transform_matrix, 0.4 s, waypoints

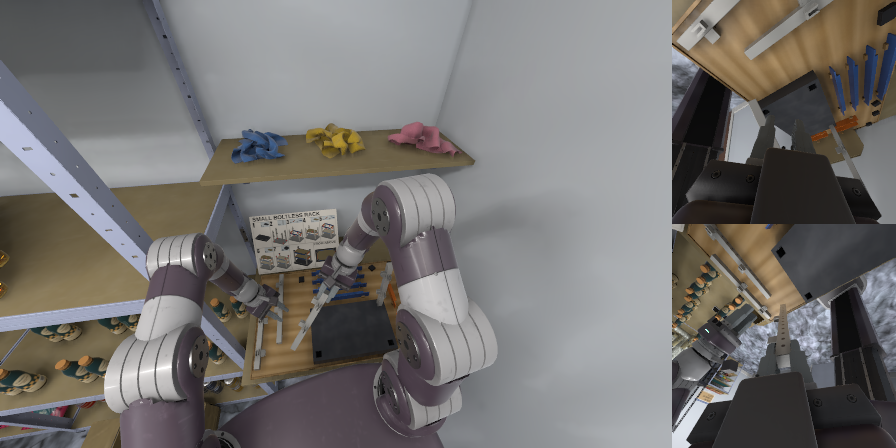R 354 -104 359, -5 44 -90, -60 -73 -32, 19. L 418 43 205, -16 -44 -89, 62 -74 25, 26. Base. Camera 22 -27 979, 68 -23 -69, -32 -95 0
right matrix: 0.799 -0.599 -0.053 0.354 -0.521 -0.733 0.438 -0.104 -0.301 -0.322 -0.897 0.359; gripper: 0.019
left matrix: 0.766 0.624 -0.157 0.418 0.513 -0.740 -0.436 0.043 -0.388 0.253 -0.886 0.205; gripper: 0.026
base: 0.000 0.000 0.000

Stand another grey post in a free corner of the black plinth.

right matrix: 1.000 -0.006 -0.025 0.385 0.002 -0.944 0.330 -0.097 -0.025 -0.330 -0.944 0.375; gripper: 0.000
left matrix: 0.982 0.139 -0.128 0.489 0.113 -0.975 -0.194 0.053 -0.151 0.176 -0.973 0.153
